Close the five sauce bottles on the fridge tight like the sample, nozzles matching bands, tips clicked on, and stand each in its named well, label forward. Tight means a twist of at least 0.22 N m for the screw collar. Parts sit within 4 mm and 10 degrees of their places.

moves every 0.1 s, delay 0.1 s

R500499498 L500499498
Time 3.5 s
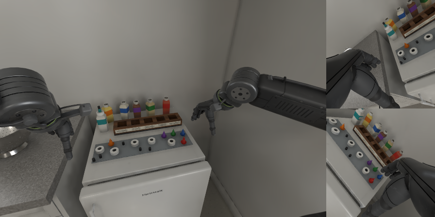C529 R534572354500600500451500587081t513490603i518589604m503590605r489590602l476588586e608542294 L436564322500600500549500413081t513510603i518411604m503410605r489410602l476412586e403507240 E471529

R500497498 L499498498
R500493498e500495501 L499493498e500494501
R500487498e500488501 L499487499e500488501
R500479498e500480501 L500479499e500480501
R500473498e499476501 L500473498e501476501
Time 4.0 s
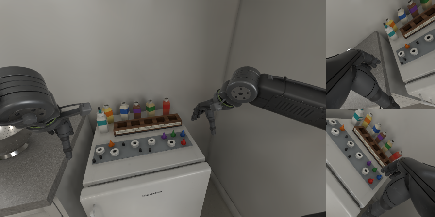C529 R534572354500600500451500587081t513490603i518589604m503590605r489590602l476588586e608542294 L436564322500600500549500413081t513510603i518411604m503410605r489410602l476412586e403507240 E471529

R500468499e499475502 L500468498e501473500
R500469499e499475502 L499468498e501473500
R500471498e499475502 L499471499e500474500
R500473498e500475501 L499473499e500475501
R500473498e500475501 L500474499e500475501
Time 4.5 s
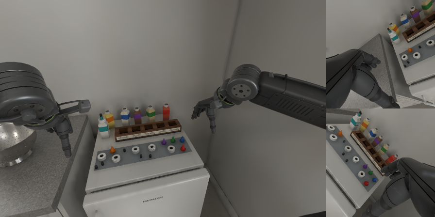C529 R534570354500600500452500587081t513490603i518589604m503590605r489590602l476588586e607542294 L436562322500600500549500413081t513510603i518411604m503410605r489410602l476412586e403506240 E471529

R500474498e500475500 L500475498e500475501
R500474498e500475501 L500474498e500475501
R500473498e500474500 L500474498e500475501
R500473498e500474501 L499473498e500475501
R500474498e500474501 L499474498e500475501
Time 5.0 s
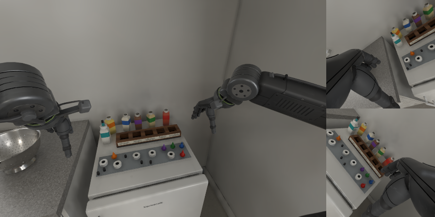C529 R534570354500600500451500587081t513490603i518589604m503590605r489590602l476588586e608544294 L436562322500600500549500413081t513510603i518411604m503410605r489410602l476412586e403508240 E471529

R500474498e500475501 L499474498e500474501
R500473498e500474501 L500473498e501473501
R500473498e500474501 L500473499e501474501
R500474498e500474500 L500474499e500475501
R500477498e500475500 L499477498e500476502
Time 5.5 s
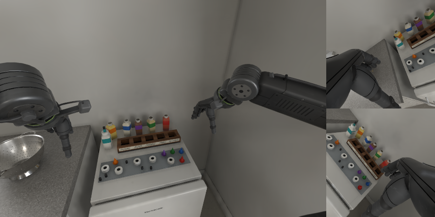C529 R534570354500600500451500587081t513490603i518589604m503590605r489590602l476588586e608542294 L436562322500600500549500413081t513510603i518411604m503410605r489410602l476412586e403506240 E471529

R500482498e501476499 L499482498e499478502
R500489498e500484500 L499489498e499485502
hold
hold
hold
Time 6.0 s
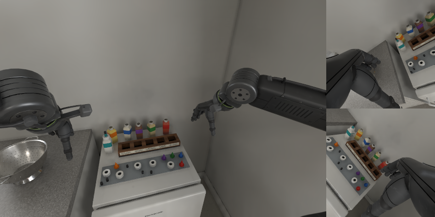C529 R534572354500600500451500587081t513490603i518589604m503590605r489590602l476588586e608543294 L436565322500600500549500413081t513510603i518411604m503410605r489410602l476412586e403507240 E471529

R500498498 B501500501
B506499504
B515497511
B526495519
B536494527
B544493532
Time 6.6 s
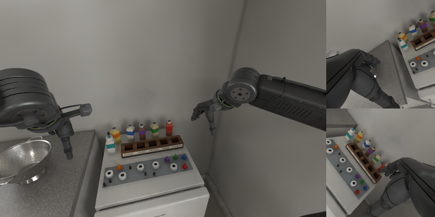C529 R533572354500600500451500587081t513490603i518589604m503590605r489590602l476588586e605543299 L436564323500600500549500413081t513510603i518411604m503410605r489410602l476412586e401507243 E471529

B549492537
B553492540
B555492541
B554492540
B551492538
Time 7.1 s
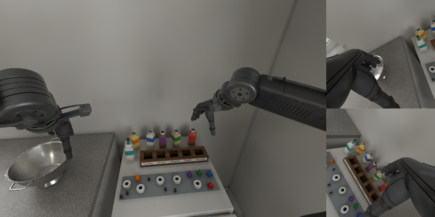C529 R534572354500600500451500587081t513490603i518589604m503590605r489590602l476588586e607543294 L436565322500600500549500413081t513510603i518411604m503410605r489410602l476412586e403507240 E471529

B546493535
B540494529
B531495523
B521496515
B509498508
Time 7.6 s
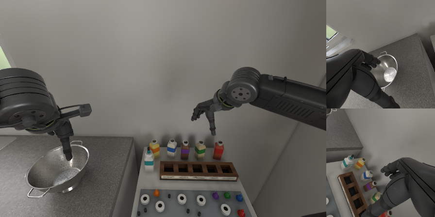C529 R534572353500600499451501587081t513490603i518589604m503590605r489590602l476588586e608542293 L436565321500600499549499413081t513510603i518411604m503410605r489410602l476412586e403507238 E471529

hold
hold
hold
hold
hold
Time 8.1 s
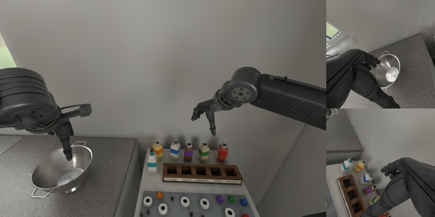C529 R534572354500600500451500587081t513490603i518589604m503590605r489590602l476588586e607543295 L436564322500600500549500413081t513510603i518411604m503410605r489410602l476412586e403507241 E471529

hold
hold
hold
hold
hold
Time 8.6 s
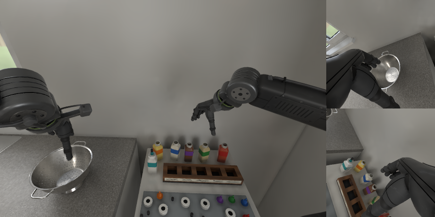C529 R534572354500600500451500587081t513490603i518589604m503590605r489590602l476588586e608543293 L436564322500600500549500413081t513510603i518411604m503410605r489410602l476412586e403507240 E471529

hold
E499501
E490514
E473538
E456562
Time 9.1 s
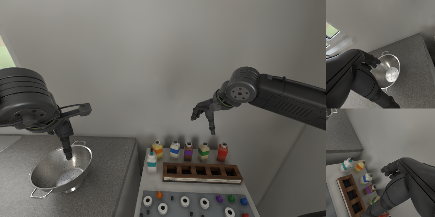C530 R531571355500600500450500587081t513490603i518589604m503590605r489590602l476588586e607542296 L434564321500600500550500414081t513510603i518411604m503410605r489410602l476412586e403506238 E470530

E450571
E460556
hold
hold
hold
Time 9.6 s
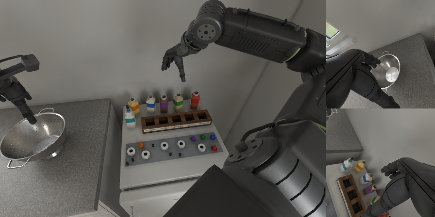C546 R505565362500600500434500575081t513490603i518589604m503590605r489590602l476588586e590536319 L417558310500600500567500425081t513510603i518411604m503410605r489410602l476412586e402500223 E459546

hold
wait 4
Ri501500500r500489501l500497502
Rm501500500r500467495l501480506
Ri502500500m502500500r501449473l505453495
Rr502458459l506450470
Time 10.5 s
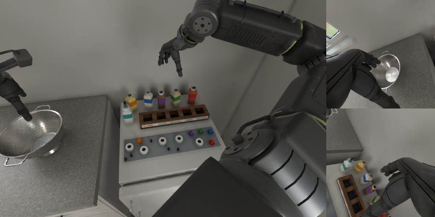C547 R504565362500600500433500574081t513490603i518589604m504590605r489574603l477581589e590536320 L416558309500600500567500426081t513510603i518411604m503410605r489410602l476412586e402500222 E458547

Rr502481461l504470461
Rr501496482l501493473
Rl500501489
Rr500500498
R501500499r500500497l500500498
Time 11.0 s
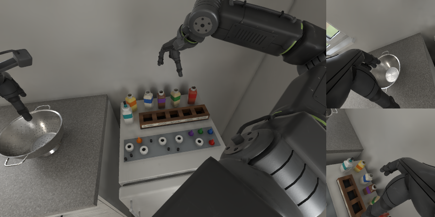C547 R504565362500600500433500574081t513489603i520589604m505590605r492533559l482532553e590536320 L416558309500600500567500426081t513510603i518411604m503410605r489410602l476412586e402500222 E458547

R501502502499500501500
R502506508497500503500l500500499e500508502
R503513514494499504500e498514505
R504520521492499506500e497521507
R503527526491498507500e496525509
